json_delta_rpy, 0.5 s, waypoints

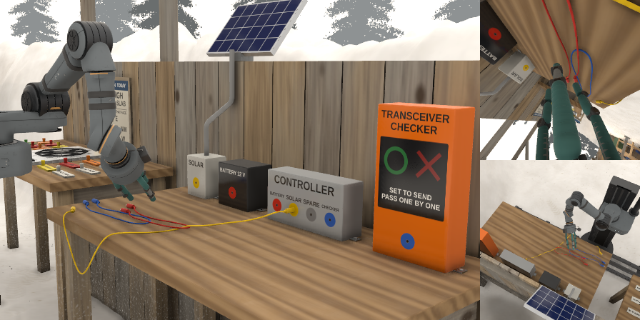R 423 -176 93, 62 49 -61, -47 -40 -79, 60. Base. Camera -397 -1595 452, 63 76 -16, 77 -64 0

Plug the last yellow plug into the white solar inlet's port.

{"arm": {"position": {"x": -110.7, "y": 167.4, "z": -25.8}, "rotation": {"roll": 0.1, "pitch": 0.1, "yaw": 24.1}}}
